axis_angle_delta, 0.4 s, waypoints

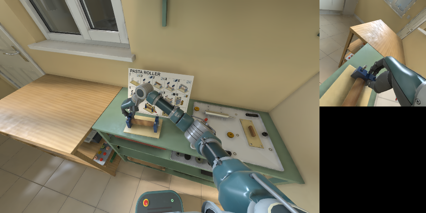R 546 155 85, -2 3 -100, 21 98 2, 14, tips 15 31 124, 24 60 125, 6 60 125, -10 43 56, -22 42 51. Base. Head -3 48. Camera 133 -6 620, 66 -4 -75, -6 -100 0

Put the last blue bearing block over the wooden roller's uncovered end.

position: 0.0 -0.1 0.0; gripper: 2.3; thumb: 0.0 -0.5 0.0; index: 0.0 0.6 0.0; middle: 0.0 0.7 0.0; ring: 0.0 0.0 0.1; little: 0.0 0.0 0.0
base: 0.0 0.0 0.0
